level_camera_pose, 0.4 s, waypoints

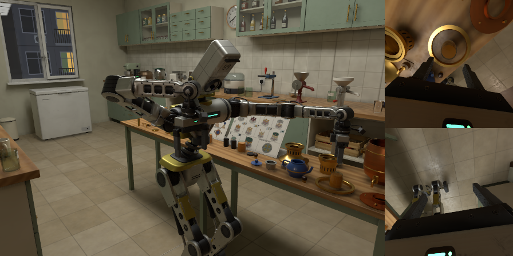R -5 315 919, 0 100 0, -75 0 -66, 110. L 682 465 1225, -1 100 1, -33 0 -94, 71. Base. Camera 616, 0 25 97, 100 1 0
R499579480500600500425500434110 L671616556499600501467500406071 B500500500

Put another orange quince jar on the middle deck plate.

L671643556500600500467500406071
